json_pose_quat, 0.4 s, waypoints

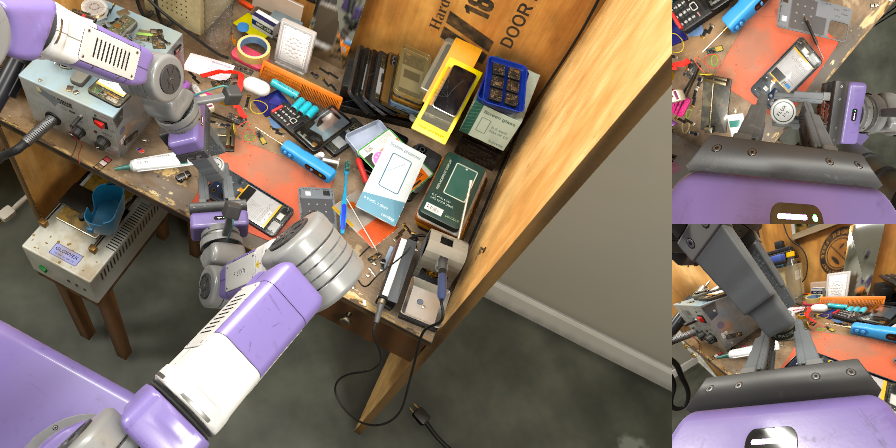R 556 23 91, 81 59 0, 59 -81 0, 29. L 555 21 128, 20 -35 -91, -87 -50 0, 45. Camera -8 -312 1039, 52 9 -85, 43 -89 17
{"right": {"position": [0.556, 0.023, 0.091], "rotation": [0.219, -0.672, -0.219, -0.673], "gripper": 0.029}, "left": {"position": [0.555, 0.021, 0.128], "rotation": [0.105, 0.847, -0.489, 0.179], "gripper": 0.045}}

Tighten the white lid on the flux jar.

{"right": {"position": [0.557, 0.023, 0.091], "rotation": [0.219, -0.673, -0.217, -0.672], "gripper": 0.022}, "left": {"position": [0.555, 0.021, 0.126], "rotation": [0.084, 0.854, -0.492, 0.143]}}
